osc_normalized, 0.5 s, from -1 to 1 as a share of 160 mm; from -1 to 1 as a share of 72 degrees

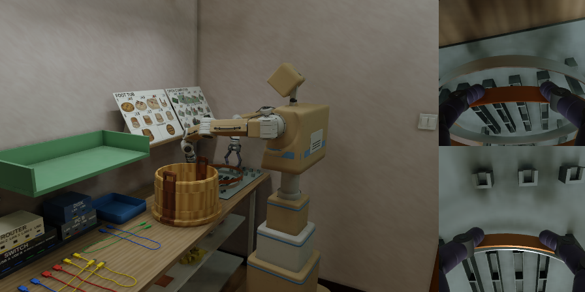R 489 -194 81, 0 14 -99, -100 1 0, 59, tips 0 -38 146, 0 38 147. L 505 159 80, -4 -41 -91, 100 -8 0, 60, tips 0 39 146, 0 -38 146. Base. Camera -584 1583 716, 54 -81 -24, -83 -56 2

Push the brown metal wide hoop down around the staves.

[0.003, 0.089, -0.031, 0.000, 0.000, 0.000, 0.04, 0.000, 0.000, 0.000, 0.000, 0.000, 0.000, -0.005, -0.088, -0.027, 0.000, 0.000, 0.000, 0.05, 0.000, 0.000, 0.000, 0.000, 0.000, 0.000, 0.000, 0.000, 0.000]
